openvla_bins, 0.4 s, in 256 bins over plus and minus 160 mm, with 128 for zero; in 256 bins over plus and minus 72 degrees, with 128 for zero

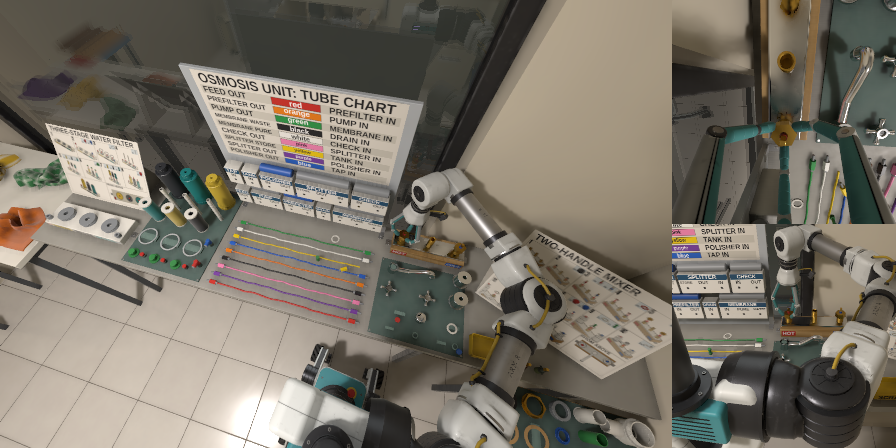R 255 39 1007, -1 46 89, -69 64 -34, 29, tips 0 -20 199, 17 10 199, -19 12 200. Base. Camera 971, -1 -51 -86

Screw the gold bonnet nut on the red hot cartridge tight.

128 128 129 128 142 154 20 128 128 128 126 129 127 126 126 128 128 128 128
